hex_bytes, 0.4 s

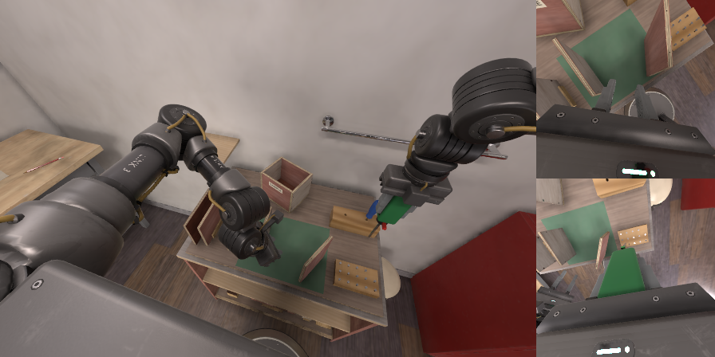R 300 401 275, -1 100 1, 96 1 -29, 42. L 20 588 267, 40 87 29, 45 9 -89, 35. Base. Camera 806, 0 73 69, 100 0 0

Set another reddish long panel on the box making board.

800800800800800800B6368275F7AF80899B806AF3800800800
